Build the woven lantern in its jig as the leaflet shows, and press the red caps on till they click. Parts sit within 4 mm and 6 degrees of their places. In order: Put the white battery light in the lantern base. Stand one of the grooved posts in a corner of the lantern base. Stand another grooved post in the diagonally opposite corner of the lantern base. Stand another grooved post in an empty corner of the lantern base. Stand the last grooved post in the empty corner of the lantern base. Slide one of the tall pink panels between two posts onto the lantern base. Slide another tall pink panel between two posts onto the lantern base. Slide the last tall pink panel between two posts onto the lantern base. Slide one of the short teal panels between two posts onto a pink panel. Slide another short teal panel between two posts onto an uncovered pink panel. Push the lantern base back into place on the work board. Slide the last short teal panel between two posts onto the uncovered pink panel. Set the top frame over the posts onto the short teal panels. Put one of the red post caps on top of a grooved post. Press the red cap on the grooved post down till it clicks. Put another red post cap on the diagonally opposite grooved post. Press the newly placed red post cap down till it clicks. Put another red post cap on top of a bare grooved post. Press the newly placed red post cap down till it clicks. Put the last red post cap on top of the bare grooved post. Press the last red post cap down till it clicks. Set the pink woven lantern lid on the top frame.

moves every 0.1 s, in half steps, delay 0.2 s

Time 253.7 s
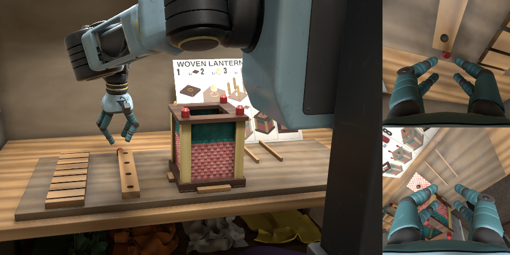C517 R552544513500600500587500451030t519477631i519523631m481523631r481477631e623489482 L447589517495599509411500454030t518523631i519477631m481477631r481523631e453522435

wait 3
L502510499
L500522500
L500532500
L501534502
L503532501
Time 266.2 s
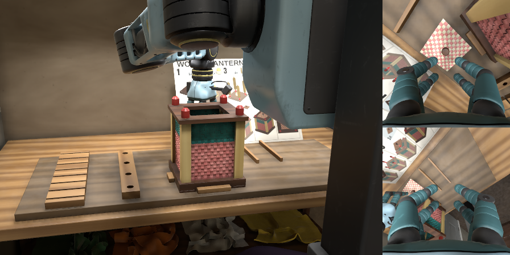C517 R564544516500600500587500451030t519477631i519523631m481523631r481477631e633489481 L508583519500600499446499416030t519523631i519477631m481476631r481523631e474521450

hold
hold
hold
hold
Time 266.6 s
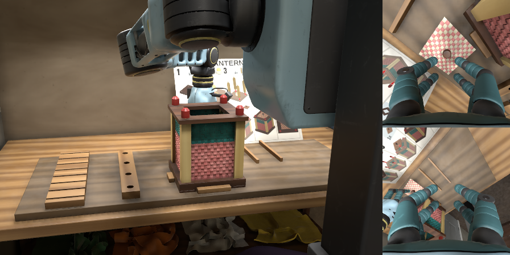C517 R564544515500600500587500451030t519477631i519523631m481523631r481477631e633489481 L508586519500600500446500416030t519523631i519477631m481476631r481523631e474522450

hold
R498500496 L498500496
hold
hold
R498498496
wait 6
L503518496500502500500
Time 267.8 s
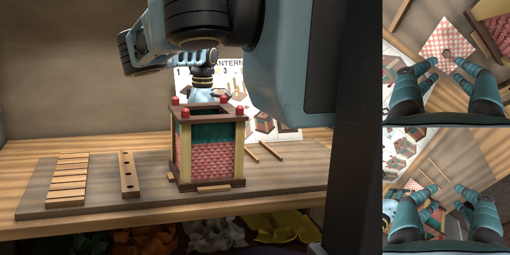C517 R564544515500600500587500451030t519477631i519523631m481523631r481477631e633489481 L508586519500600500446500416030t519523631i519477631m481476631r481523631e474522450

L502536495
L502546495
L500544496
L501530497
hold
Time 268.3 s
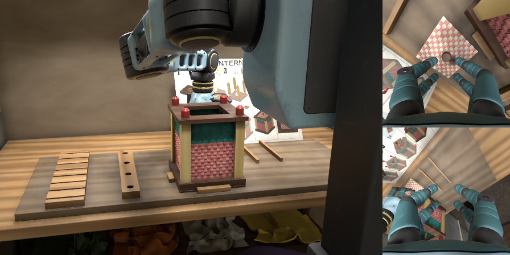C517 R564544515500600500587500451030t519477631i519523631m481523631r481477631e633489481 L508591519500600500445500416030t519523631i519477631m481476631r481523631e475524450

hold
Lt500494500i500506500m500506500r500494500
Lt500490500i500510500r500490500
Lt500495500r500493500
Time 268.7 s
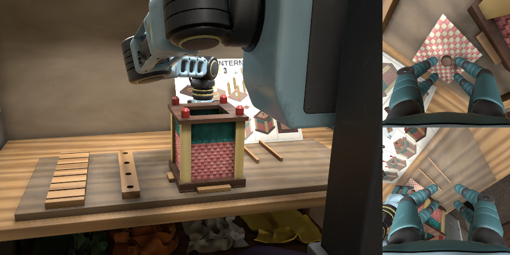C517 R564544515500600500587500451030t519477631i519523631m481523631r481477631e633489481 L508595519500600500445500416030t519523631i519477631m481476631r481523631e477526450

Lt500495500i500505500m500506500r500495500
Lt500499500i500499500m500506500r500497500
Lt500491497i500512496m500512496r500489496
Lt500483492i500524488m500522489r500478489
